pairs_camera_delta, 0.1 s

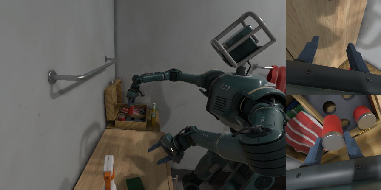R -94 75 1253, -26 88 40, -47 25 -85, 43. L 56 276 747, -69 55 47, -61 -79 4, 58. Base. Camera 585, 3 -95 -30

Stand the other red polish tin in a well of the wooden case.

R: position x=-17 y=+5 z=-1 rotation rx=+0.3 ry=-1.5 rz=+0.0 grip=-4 | L: position x=+0 y=+0 z=+0 | base forward=+0 left=+0 turn_left=+0.0
